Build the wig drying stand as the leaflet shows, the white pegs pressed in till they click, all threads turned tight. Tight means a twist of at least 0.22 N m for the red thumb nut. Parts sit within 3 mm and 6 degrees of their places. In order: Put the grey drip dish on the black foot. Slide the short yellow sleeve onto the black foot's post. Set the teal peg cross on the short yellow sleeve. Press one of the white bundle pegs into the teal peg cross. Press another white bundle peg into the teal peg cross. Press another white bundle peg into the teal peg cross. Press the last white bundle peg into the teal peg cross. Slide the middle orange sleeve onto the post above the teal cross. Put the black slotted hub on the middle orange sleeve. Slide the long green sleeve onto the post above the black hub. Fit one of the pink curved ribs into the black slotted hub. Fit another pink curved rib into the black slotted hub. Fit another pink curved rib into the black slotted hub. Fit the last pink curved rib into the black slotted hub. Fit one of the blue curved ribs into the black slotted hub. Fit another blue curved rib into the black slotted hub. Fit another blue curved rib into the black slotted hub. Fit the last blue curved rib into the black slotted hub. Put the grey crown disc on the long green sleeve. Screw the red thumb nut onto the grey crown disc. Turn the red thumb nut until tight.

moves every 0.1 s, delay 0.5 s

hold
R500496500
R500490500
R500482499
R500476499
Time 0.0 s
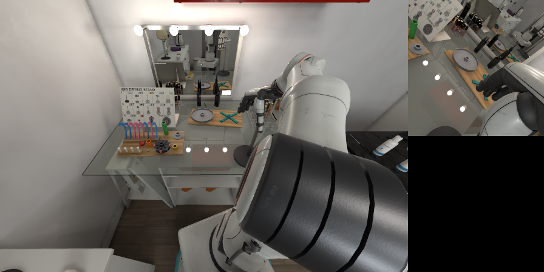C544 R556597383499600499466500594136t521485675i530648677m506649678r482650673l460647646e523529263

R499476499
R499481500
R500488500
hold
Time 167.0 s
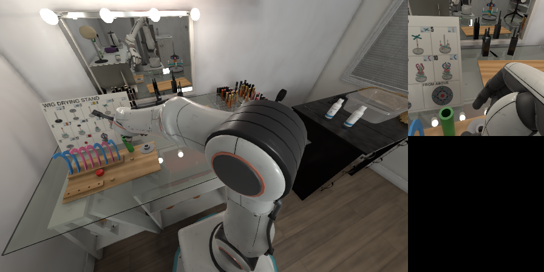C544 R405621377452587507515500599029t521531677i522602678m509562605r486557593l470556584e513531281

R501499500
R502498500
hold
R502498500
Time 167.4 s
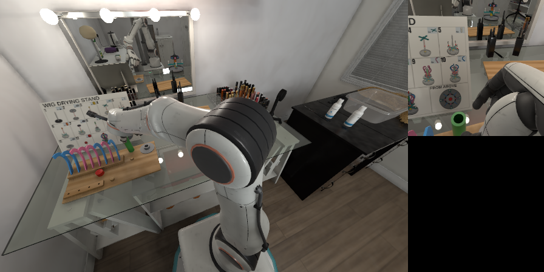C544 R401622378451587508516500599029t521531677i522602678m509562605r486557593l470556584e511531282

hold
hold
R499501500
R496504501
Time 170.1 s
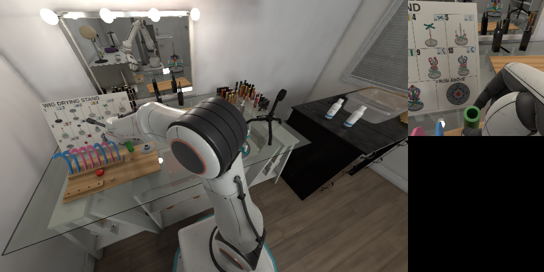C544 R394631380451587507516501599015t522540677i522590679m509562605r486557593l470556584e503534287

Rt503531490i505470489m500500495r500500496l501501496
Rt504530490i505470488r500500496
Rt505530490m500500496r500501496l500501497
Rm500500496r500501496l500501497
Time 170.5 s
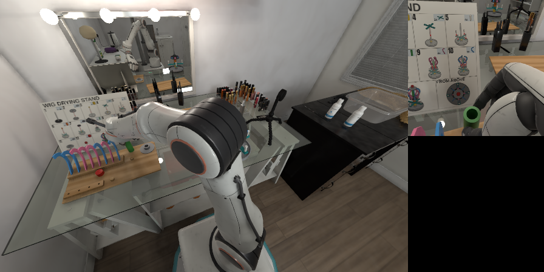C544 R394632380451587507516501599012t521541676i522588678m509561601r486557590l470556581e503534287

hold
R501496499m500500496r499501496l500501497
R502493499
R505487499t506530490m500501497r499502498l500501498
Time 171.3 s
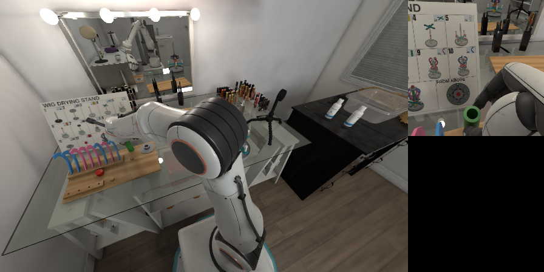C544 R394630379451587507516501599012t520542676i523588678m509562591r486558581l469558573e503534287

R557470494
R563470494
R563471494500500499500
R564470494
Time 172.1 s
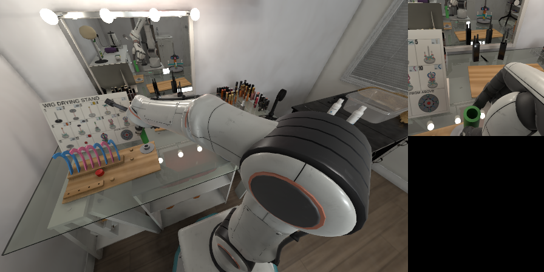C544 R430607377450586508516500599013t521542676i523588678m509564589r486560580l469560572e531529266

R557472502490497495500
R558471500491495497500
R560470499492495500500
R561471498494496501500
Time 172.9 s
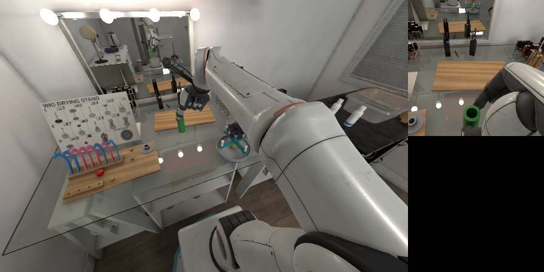C544 R481582375453588492511515598013t524542676i523588678m509564589r485561579l469560572e532532245

R562472490505503500500
R562472489506504499500
R560471489507505498500
R559472491507506497500
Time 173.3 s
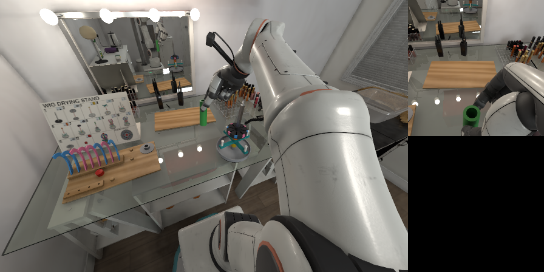C544 R508569373449586491508515599013t524542676i523588678m509564589r485561579l469560572e522532245

R554475499504504498500
R547479510
R534486522t503531490
R521491528
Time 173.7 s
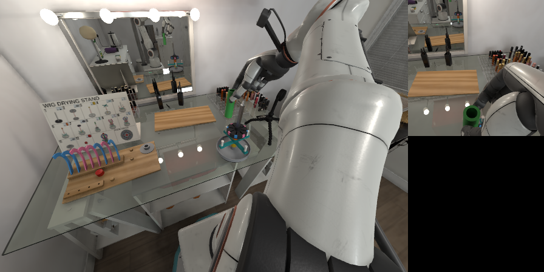C544 R535556369449586504514504599013t524542676i523588678m509564589r485561579l469560572e514532250

R510495527
R503499521
R500500511
hold
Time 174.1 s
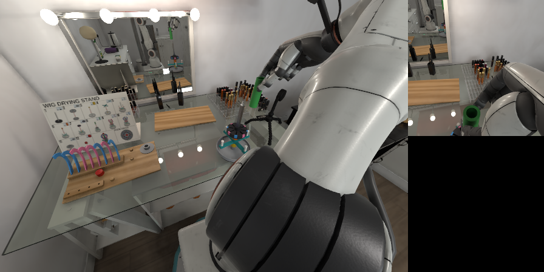C544 R555546373450586509517500598013t524542676i523588678m509564589r485561579l469560572e519529262

R500499500501501500500
hold
R499500499
R497500500
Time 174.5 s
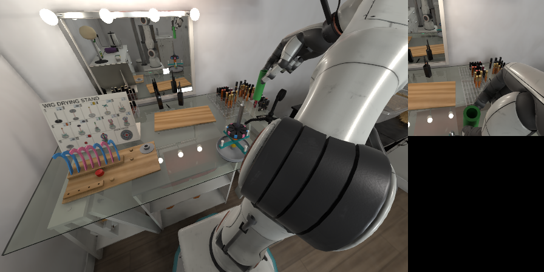C544 R558545381450586508517501599013t523542676i523588678m509564589r485561579l469560572e526529268

R492500501
R485500502501500499500
R479500502
R478501502
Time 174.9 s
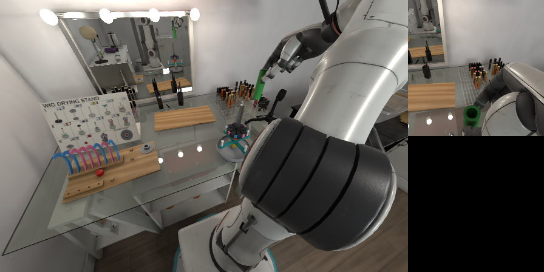C544 R558545381450586509518500598013t523542676i523588678m509564589r485561579l469560572e525529268

R481503502501500499500
R487506502
R494508501
R498510500
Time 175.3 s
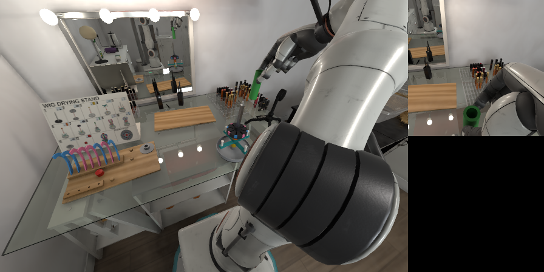C544 R552546382451587510518499598013t523542676i523588678m509564589r485561579l469560572e523529265

R499511499
R500512500
R500513500
R500515500
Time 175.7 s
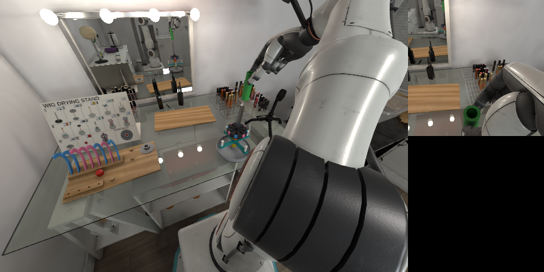C544 R546548383452587510517498598013t523542676i523588678m509564589r485561579l469560572e521529261

R500518500
R501525500
R500531500
R500537500
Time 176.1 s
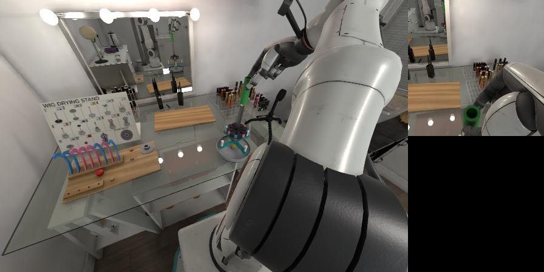C544 R545554383452587510518498598013t523542676i523588678m509564589r485561579l469560572e520530260

R500539500
R500537500
R500531499
R500523499
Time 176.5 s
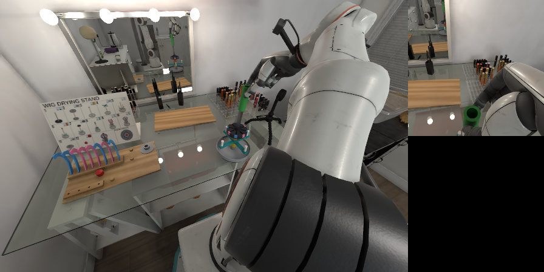C544 R546565383452587510518498598013t523542676i523588678m509564589r485561579l469560572e519530258

R501515500
R501508500
R500503500
R500501500
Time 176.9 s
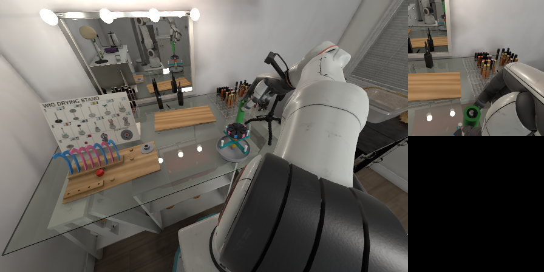C544 R545581383452587510517498598013t523542676i523588678m509564589r485561579l469560572e518530256

hold
hold
hold
hold
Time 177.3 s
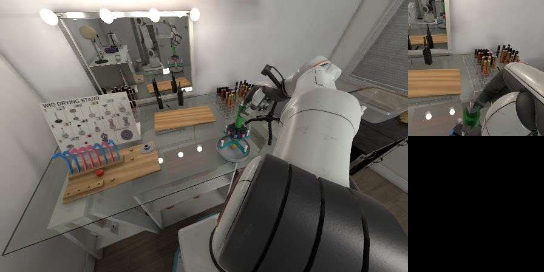C544 R545585383452587510518498598013t523542676i523588678m509564589r485561579l469560572e518530256

hold
R500500499
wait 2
Rt503523493i502477492
Rt501508498i501492498
Rt500499500i500501500
Rt500499500i501501500
Rt500498500i500501500
Rt500498500i500501500
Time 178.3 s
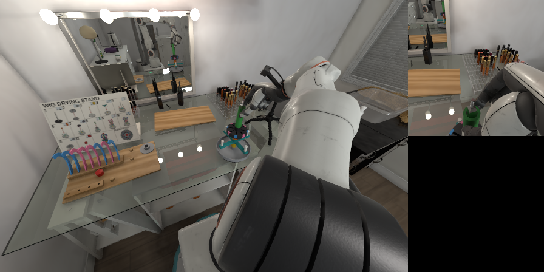C544 R545586383452587510518498598013t523542676i523588678m509564589r485561579l469560572e518530256

Rt500495500i500507500m500499502r500499502l500499502
Rt499491500i500511499m500500503
Rt498493500i499509499m500497511r500497509l501498506
Rt499497500m500498512r500498506l502497508
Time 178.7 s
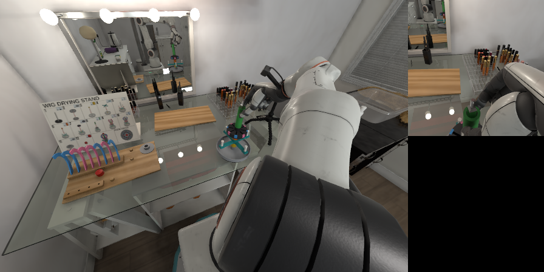C544 R545586383452587510518498598017t524539676i523590679m509564589r485561579l469560572e518530256

Rt499500500i499501500m499499511l501498505
Rm499501506r500500503l500500502
Rl500500502
Rm500500502r500500503
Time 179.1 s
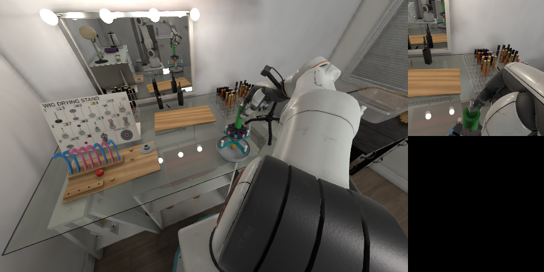C544 R545586383452587510518498598027t523533677i523599678m509564591r485560581l468559574e518530256

Rr500500503l501500502
Rr500500503l501500502
R500497500r500500503l501500502
R500493500e500494500
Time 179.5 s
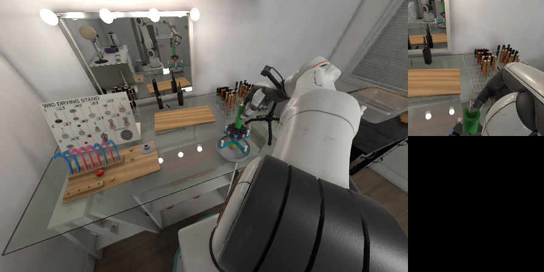C544 R545586383452587510518498598029t522531676i522601678m509562604r486558588l469557580e518530256

R499488500l501499501e500487500
R500483500e500482500
R500480500e500480500
R500476500e500479500
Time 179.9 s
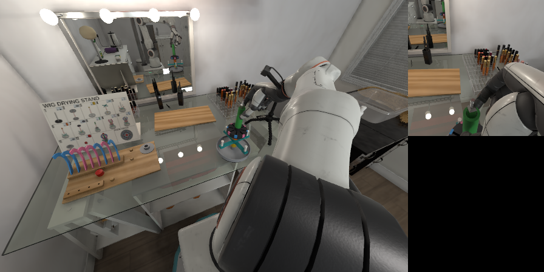C544 R545585383452587510518498598029t522531676i522602678m509561605r486558592l469556583e518530256

R500473500e500479500
R500475499e500480500
R500480499e500480500
R500481500e500479500
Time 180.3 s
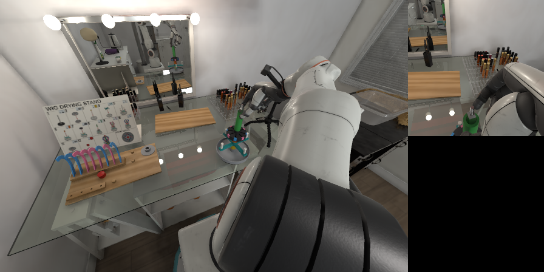C544 R545585383452587510518498598029t522531676i522602678m509561605r486558593l470555584e518530256

R500481500e501479501
R500479500e500479501
R500478500e500479500
R500478500e500480500
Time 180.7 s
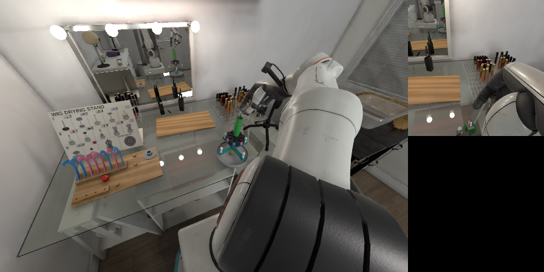C544 R545584383452587510518498598029t522531676i522602678m509561605r486557593l470555584e518530256

R500479500e500480500
R500481500e500480500
R500480500e500480500
R499481500e500480500
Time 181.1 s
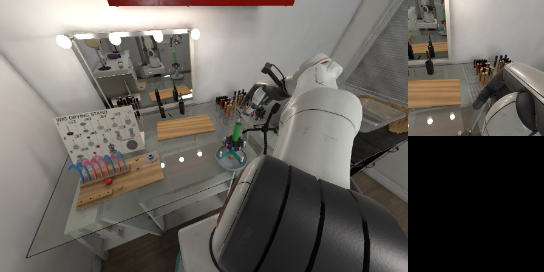C544 R545584383452587510518498598029t522531676i522602678m509561605r486557593l470555584e518530256

R500480499e500480500
R500479499e500480500
R500479500e500480500
R500481500e500480500
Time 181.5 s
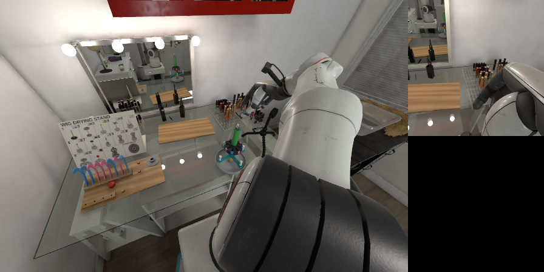C544 R545584383452587510518498598029t522531676i522602678m509561605r486557593l470555584e518530256

R500481500e500480500
R500481500e500480500
R500479500e500480500
R500480500e500480500
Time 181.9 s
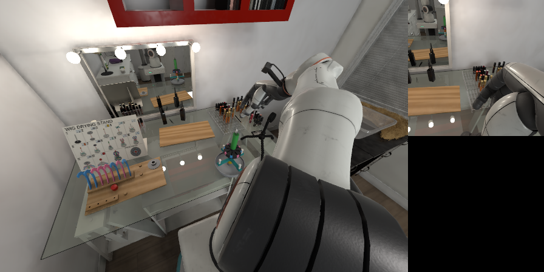C544 R545584383452587510518498598029t522531676i522602678m509561605r486557593l470555584e518530256

R500481500e500480500
R500486500e500480500
R500490500e500485500
R500494500e500493500
